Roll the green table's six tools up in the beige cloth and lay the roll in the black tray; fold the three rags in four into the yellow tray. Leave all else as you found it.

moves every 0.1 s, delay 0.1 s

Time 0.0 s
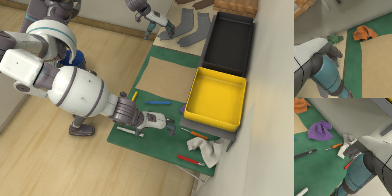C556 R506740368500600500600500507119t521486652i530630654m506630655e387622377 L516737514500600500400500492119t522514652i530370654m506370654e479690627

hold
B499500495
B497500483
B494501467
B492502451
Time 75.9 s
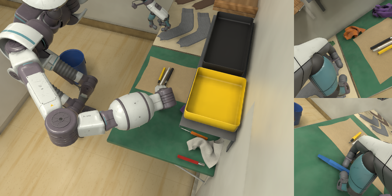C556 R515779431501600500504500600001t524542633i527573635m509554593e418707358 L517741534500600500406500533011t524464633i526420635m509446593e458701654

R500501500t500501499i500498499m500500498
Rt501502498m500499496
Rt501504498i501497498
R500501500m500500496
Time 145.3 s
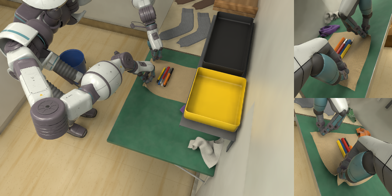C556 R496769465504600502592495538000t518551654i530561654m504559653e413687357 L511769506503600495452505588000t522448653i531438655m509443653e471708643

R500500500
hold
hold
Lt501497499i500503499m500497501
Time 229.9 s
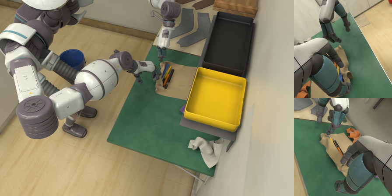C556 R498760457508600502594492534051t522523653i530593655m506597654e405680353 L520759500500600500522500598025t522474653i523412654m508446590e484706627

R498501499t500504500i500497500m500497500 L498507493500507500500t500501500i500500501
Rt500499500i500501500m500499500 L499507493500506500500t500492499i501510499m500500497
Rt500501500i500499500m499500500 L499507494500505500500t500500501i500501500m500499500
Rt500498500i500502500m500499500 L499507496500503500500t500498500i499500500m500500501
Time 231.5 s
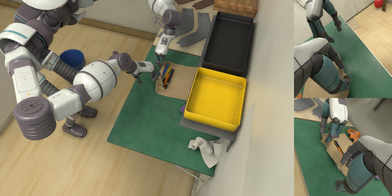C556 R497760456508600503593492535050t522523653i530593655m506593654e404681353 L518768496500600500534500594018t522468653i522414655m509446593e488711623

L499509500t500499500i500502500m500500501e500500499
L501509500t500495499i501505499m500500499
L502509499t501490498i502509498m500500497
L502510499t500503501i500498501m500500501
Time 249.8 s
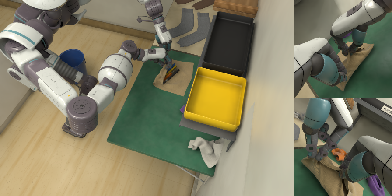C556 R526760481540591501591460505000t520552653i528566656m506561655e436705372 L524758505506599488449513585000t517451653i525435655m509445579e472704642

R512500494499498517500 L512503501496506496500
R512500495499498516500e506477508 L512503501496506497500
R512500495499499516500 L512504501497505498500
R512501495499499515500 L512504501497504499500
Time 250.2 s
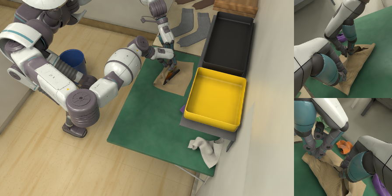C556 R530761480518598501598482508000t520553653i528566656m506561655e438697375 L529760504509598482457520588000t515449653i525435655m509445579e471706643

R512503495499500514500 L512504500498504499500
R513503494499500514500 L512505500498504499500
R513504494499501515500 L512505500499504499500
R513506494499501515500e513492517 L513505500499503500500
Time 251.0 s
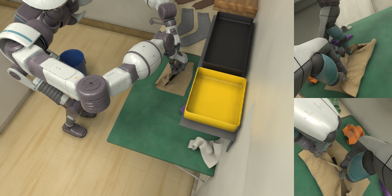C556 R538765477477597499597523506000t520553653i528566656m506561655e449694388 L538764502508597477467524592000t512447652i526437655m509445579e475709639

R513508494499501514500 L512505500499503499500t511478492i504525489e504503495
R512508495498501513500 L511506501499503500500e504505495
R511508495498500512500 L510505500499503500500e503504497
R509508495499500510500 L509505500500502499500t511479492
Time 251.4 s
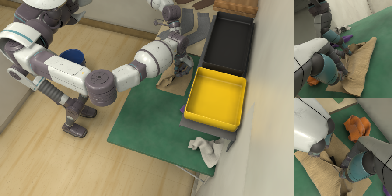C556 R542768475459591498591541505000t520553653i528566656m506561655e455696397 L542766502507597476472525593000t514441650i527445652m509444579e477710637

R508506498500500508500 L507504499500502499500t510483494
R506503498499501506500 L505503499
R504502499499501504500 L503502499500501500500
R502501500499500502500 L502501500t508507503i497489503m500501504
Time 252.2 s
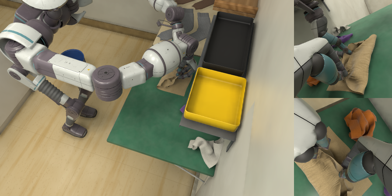C556 R544770474450586498586550504000t520553653i528566656m506561655e458698403 L545768501507597475474526593000t512442650i526444652m509445586e478711635

Lt508503501i500494502m500500496
Li501493503m500500497
R500501500 Lm500500501
R500502500500501499500 L502502500t507504502i501494503
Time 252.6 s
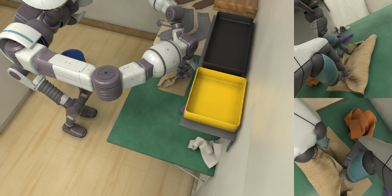C556 R544770474450586498586550504000t520553653i528566656m506561655e458698403 L545768501507597475474526593000t513443650i528443653m509445583e478711635

R500503500500502498500 L505503501
R500504500501503497500 L508506501t505507502i500491503m500501504
R500504501501504496500 L509507502t505504501i501493502
R500504500500504495500 L510508502i501493503m500500502
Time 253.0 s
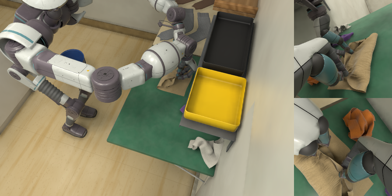C556 R545772474454589500589546501000t520553653i528566656m506561655e457699401 L548770502507597475474525593000t513444649i528443653m509446586e479713634

R500503500500504495500t504523491 L510507502
R500502500500503494500t503514495i501486495m501497497 L508505502t504504501m500500499
R500500500500503492500t502505498i502492497m500500498 L506504502t504503502
R500501500499502490500t501496500i502501499m500506499e493493489 Lt505505502i499495502m500500502
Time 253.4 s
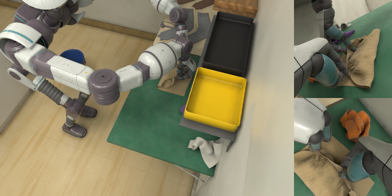C556 R545772474462592502592538496000t521552653i529567656m506562655e455698398 L551772503507597475474526593000t515446650i529438655m509446586e479714633

R501501500499502489500t501499500i501497498m500502499 L502501501t504507502i498494501m500500505
R502502500499502488500t501496500i500500498m500505500 Lt504511502i497490501m500500507
R503502500499503487500m500503500 Lt502505501i498494500m500500505
R503503499499503487500t502495500i500504499m500506501 L501500500t502505501i498490500
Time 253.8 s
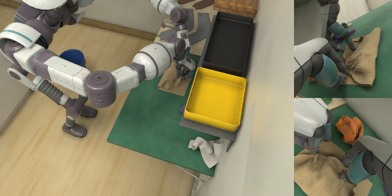C556 R547773474478598501597522492000t521548653i530567654m506567654e452696393 L551772503507597475474526593000t519456652i527434656m509446593e479714633

R504501499499502487500t501497500i500503499m500502500 Lt501498500i498495500
R504500499499502488500t500495500i500505500m500504500e495498493 L501500501t501502501i498493500
R505500499500502488500t500498500i500503501m500502500e495498493 Lt501500500i499498499
R505500499499502490500t500495500i500506501m500506500 L501500501t501504500i498497499
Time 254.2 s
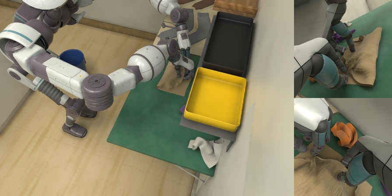C556 R549773473496600501599504489008t521543653i530572654m506572654e450695390 L552772503507597475474526593000t520456653i525427656m509446593e479714633

R506501498499503491500t500498500i500503501m500503500 L500499502t501501500i499500499
R507500498499503492500t500495500i500505500m500505500 L501497503t501504501i499496500
R508500498499503493500t500499500i500501500m500501500 L500494504
R509500498499503494500t500496500i500504500m500504500 L499490505500499500500t500506500i499494500
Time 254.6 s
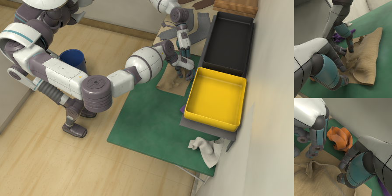C556 R553773472507600499599493485016t521539653i530576654m506576654e450697389 L552771504507597475474526593004t521459653i524424655m509446593e479714634

R509500498499504495500t500499500i500502500m500502500 L498487507500498500500t500502500i500499500e494491508
R508500498499504496500t500495500i500505500m500505500 L497485509t500504500i499496500
R506499499t500498500i500501500m500501500 L498483509500499500500t500501500i500499500
R502497500500502499500t500495500i500504500m500504500 L498484510500498500500t500504500i499495500
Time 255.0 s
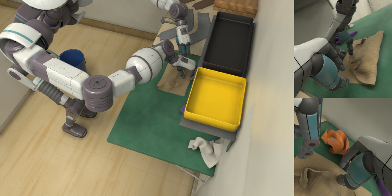C556 R556773472513599497597487481023t521536653i530580654m506580654e451698390 L551765508508597475472526593010t521463653i523421655m509446593e477711637

R500494501500502500500t500498500i500501500m500501500 L497485510500498500500t500501500i500499500
R498490502500502501500t500495500i500505500m500505500e501491503 L496487510500498500500t500504500i499496500
R498486502t500499500i500502500m500502500e500488502 L497491510t500501500i500499500
R497483502501501502500t500496500i500505500m500505500e500488502 L497494510500499500500t500505500i499495500
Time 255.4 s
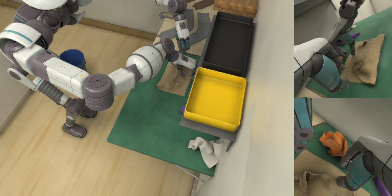C556 R556769472512599497597488478031t521532653i530584654m506584654e451695391 L550759512509597476470526592014t521466653i523417655m509446593e473709641

R496484502501502503500t500499500i500501500m500501500 L496497510500499500500t500501500i500499500
R496483502t500495500i500504500m500504500 L496496511500498500500t500504500i499496500
R495485502500501502500t500498500i500501500m500501500 L496497512t500501500i500499500
R495487502500501503500t500495500i500505500m500505500 L495497513t500504500i499496500
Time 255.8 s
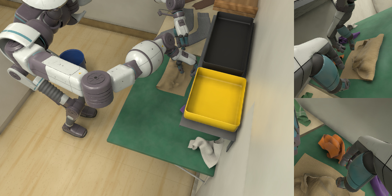C556 R554762473509600498597491476037t521529653i530587654m505587654e451691391 L548758516509597476468526591019t521469653i522414655m509446593e470709644

R495491503500501503500t500499500i500501500m500501500 L494498513500499501500t501501500i500499500
R493494504501501503500t501495500i500504500m500504500 L494498513500498501500t501504500i500496500
R491496504501501503500t501498500i500501500m500501500 L495498513500498500500t500501500i500499500
R489497504501501503500t500495500i500505500m500505500e499494500 L495497513t500504500i499496500
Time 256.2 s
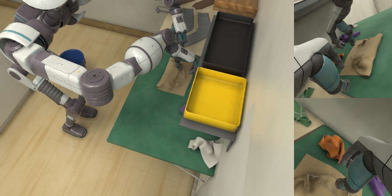C556 R551759475505600499597495475044t521526653i530590655m505590654e450689392 L546757522509597476466526590023t521472653i522411655m509446593e465709648

R487498506501501504500t500499500i500501500m500501500 L494498512500499500500t500501500i500499500
R485497506501501504500t500496500i500504500m500504500 L494498512t500504500i499496500
R485498506500501504500t500498500i500501500m500501500 L495499512500499500500t500501500i500499500
R485498506500501504500t500495500i500505500m500505500 L495499510500499500500t500504500i499496500
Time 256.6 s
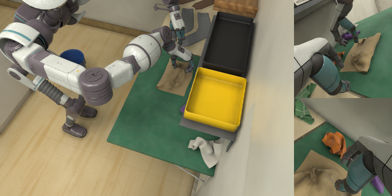C556 R545758477500600500596500473050t521523653i530593655m505594654e450688391 L544756527510597476465526590027t521475653i522409655m509446593e461708652

R485498506501501503500t500499500i500501500m500501500 L496499509t500501500i500500499
R487498505501501503500t500496500i500504500m500504500e499495500 L497499507t500504500i499496500
R489498504501501503500t500499500i500501500m500501500 L497499506500499500500t500501500i500499500
R492499504t500495500i500505500m500505500 L498499504t500504500i499496500
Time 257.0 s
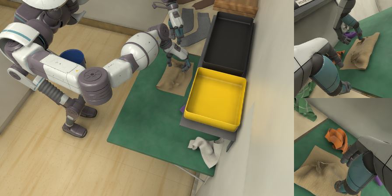C556 R539757479496600501596504472057t521519653i530597655m505597655e450686391 L542756530510597476464526589031t521477653i521406655m509446593e458708654

R495500502t500493500i500507500m500507500 L499500503t500507500i500494500
R498500501500500501500t500490500i500510500m500510500 L500500501t500510500i500491500
Rt500489500i500511500m500511500 Lt500512500i500489500
Rt500488500i500511500m501511500 Lt500512500i500489500
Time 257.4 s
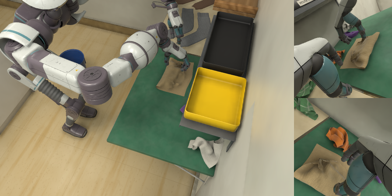C556 R538757480495600502596506472076t521510653i530607655m505607655e450686391 L542756531510597476463526589045t521486653i521397655m509446593e457708655

Rt500488500i500511500m501511500 Lt500511500i500490500
Rt500489500i500511500m500511500
hold
hold
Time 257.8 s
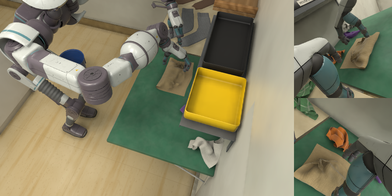C556 R538757480494600502596506472103t521497653i530620655m506620655e450686391 L542756531510597476463526589060t521497653i521388655m509446593e457708655

R500501500
R500502501
R500504502500499500500
R501505502
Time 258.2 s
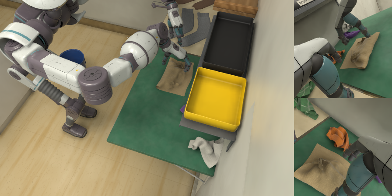C556 R538758480494600502596506472105t521496653i530621655m505621655e450687392 L542756531510597476463526589060t521497653i521387655m509446593e457708655

R501505502500499501500
R500505502
R500505502500499500500
R500506502501499500500
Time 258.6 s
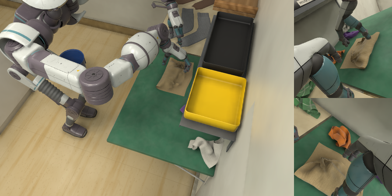C556 R538760481494600502596506473105t521496653i530621655m505621655e450688392 L542756531510597476463526589060t521497653i521387655m509446593e457708655

R500506502
R500506502500499501500
R500505503
R500505502
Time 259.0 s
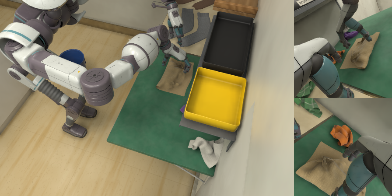C556 R538763482493600502596507475105t521496653i530621655m505621655e451690393 L542756531510597476463526589060t521497653i521387655m509446593e457708655

R500506502
R499506501e500500500
R499506501
R500505501
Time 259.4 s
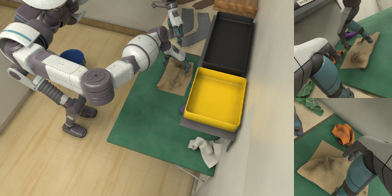C556 R538765483493600502596507475105t521496653i530621655m505621655e451690393 L542756531510597476463526589060t521497653i521387655m509446593e457708655

R500507501500499500500
R500506500
R499506500
R499506500
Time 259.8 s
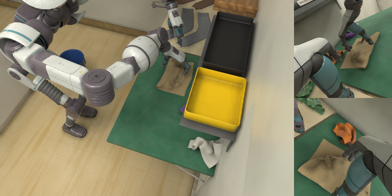C556 R538767483493600502597507475105t521496653i530621655m505621655e452692393 L542756531510597476463526589060t521497653i521387655m509446593e457708655

R500506501
R500506500
R500506500
R499506500
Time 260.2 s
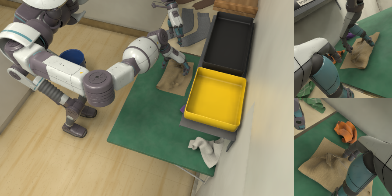C556 R537770483493600502597507475105t521496653i530621655m505621655e452693393 L542756531510597476463526589060t521497653i521387655m509446593e457708655

R499506501
R499506501
R499505501
R498503501500501500500e500499500
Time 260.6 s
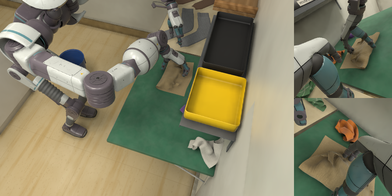C556 R537772483493600502597507475105t521496653i530621655m505621655e452695393 L542756531510597476463526589060t521497653i521387655m509446593e457708655

R496501502e501497502
R495500502500501500500e499497499
R495500502500501500500
R495501502
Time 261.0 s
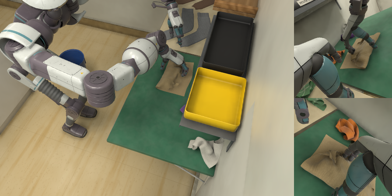C556 R535773484493600502596507474105t521496653i530621655m505621655e452694393 L542755531510597476463526589060t521497653i521387655m509446593e457708655

R494501503500501500500
R494500502500502500500
R494500502
R495500502
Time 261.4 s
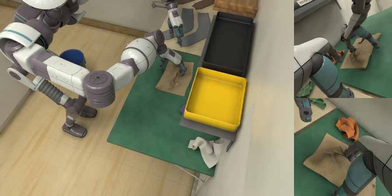C556 R533773485493600502596507472105t521496653i530621655m505621655e452694393 L542756531510597476463526589060t521497653i521387655m509446593e457708655

R495500502500501500500
R494500502
R494500502500501501500
R494500502500501501500
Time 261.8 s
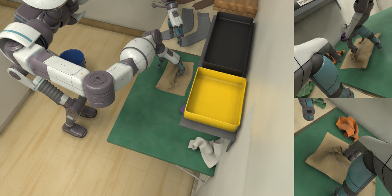C556 R530773486493600502595507471105t521496653i530621655m505621655e452694393 L542756531510597476463526589060t521497653i521387655m509446593e457708655

R495500502500501500500
R494500502500501500500i499499500
R494500502e500495501
R494500501500501500500e500495501
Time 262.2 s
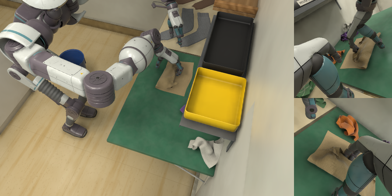C556 R528773486493600503595507469105t521496653i530621655m505621655e452694393 L542756531510597476463526589060t521497653i521387655m509446593e457708655

R494500501e499497499
R494501501e499501498
R494500501
R494501501500501501500
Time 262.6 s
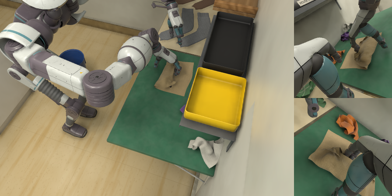C556 R526773487493600502595507469105t521496653i529621655m505622655e452693393 L542756531510597476463526589060t521497653i521387655m509446593e457708655

R494500501m501499500
R494501501
R494501500500501500500i501500500
R494500500m500498500
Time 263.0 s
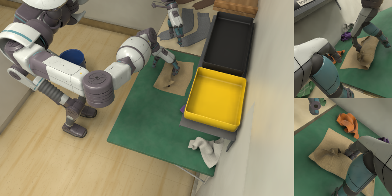C556 R523773487493600503594507468105t521496653i530621655m506621654e451693392 L542756531510597476463526589060t521497653i521387655m509446593e457708655

R494500500
R495500500
R497500500
hold
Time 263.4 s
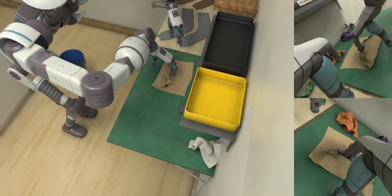C556 R521773487493600503594507467104t521496653i530621655m506620654e451693392 L542756531510597476463526589060t521497653i521387655m509446593e457708655

hold
Ri499499500
Rt501504500i499496500m500496500
R501501500t501502500i500498500m500499500
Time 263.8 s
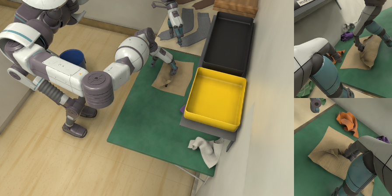C556 R521773487493600503594507467103t521496653i530619655m506620654e451693392 L542756531510597476463526589060t521497653i521387655m509446593e457708655

R501501499500500499500t501506501i500496501m500498500
R502501499t500501500i500498500m500498500
R502501499500501499500t500504500i500496500m500495500
R503501499499501499500m500495500
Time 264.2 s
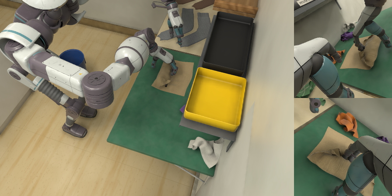C556 R522773487494600502594506467095t522500654i530616655m506617654e451694392 L542756531510597476463526589060t521497653i521387655m509446593e457708655

R503501499499500498500t500503500i500496500m500495500
R503501499t500503500i500496500m500495500
R503501498500500499500t500503500i500496500m500495500
R504501498499500499500t500503500i500496500m500495500
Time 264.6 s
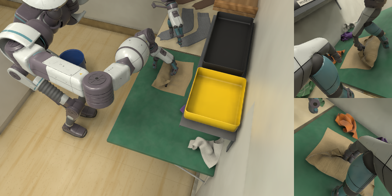C556 R523773486496600502594504467086t522504654i530611655m506610654e451694392 L542756531510597476463526589060t521497653i521387655m509446593e457708655

R504501498499500498500t500505500i500496500m500495500
R503501499t500503500i500496500m500495500e500498500
R503501498500500499500t500505500i500496500m499495500e500498499 Le500497499
R503500498500500499500i500496500m499495500e500497501
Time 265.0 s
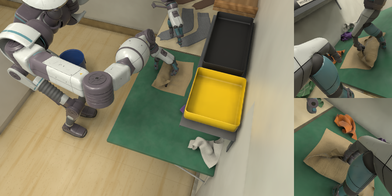C556 R525774486498600501594502467077t522508654i530606655m506604654e451693392 L542756531510597476463526589060t521497653i521387655m509446593e457708655

R503500499t500505500i500495500m500495500e500500500
R502500499500500499500i500495500m500495500
Rt500505500i500495500m500495500
R502500499i500495500m500496500
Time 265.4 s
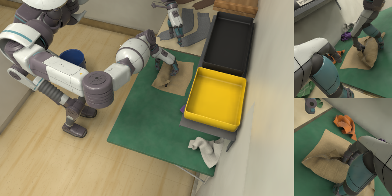C556 R526774485499600501594501467066t522513654i530601655m506599654e451694392 L542756531510597476463526589060t521497653i521387655m509446593e457707655

Rt500505500i500495500m500496500
R501500499i500495500m500496500
Rt500505500i500495500m500495500
R501500499i500495500m500495500
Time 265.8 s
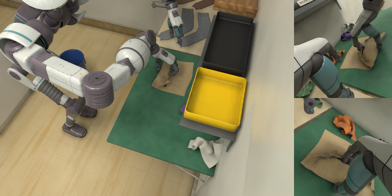C556 R526774485499600501594501467057t522517654i530595655m506595655e451694392 L542756531510597476463526589060t521497653i521387655m509446593e457707655

Rt500506500i500495500m500495500
R501500500i500495500m500496500
R501500500t500505500
Rt500506500
